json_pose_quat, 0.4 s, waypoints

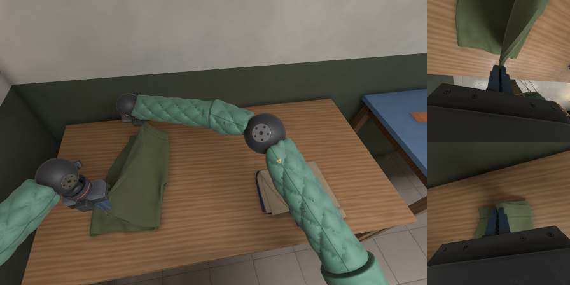R 1002 203 135, 44 -10 -89, -18 -98 2, 3. L 605 364 206, -3 -21 -98, -16 -96 21, 3. Base. Camera 232 161 913, 56 -23 -79, -34 -94 3
{"right": {"position": [1.002, 0.203, 0.135], "rotation": [0.031, 0.968, -0.085, 0.232], "gripper": 0.003}, "left": {"position": [0.605, 0.364, 0.206], "rotation": [0.105, 0.991, -0.084, -0.008], "gripper": 0.003}, "base": [0.000, 0.000, 0.000]}

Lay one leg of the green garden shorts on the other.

{"right": {"position": [1.013, 0.249, 0.078], "rotation": [0.065, 0.967, -0.082, 0.232], "gripper": 0.001}, "left": {"position": [0.621, 0.438, 0.112], "rotation": [0.174, 0.981, -0.083, -0.013], "gripper": 0.000}, "base": [0.000, 0.000, 0.001]}
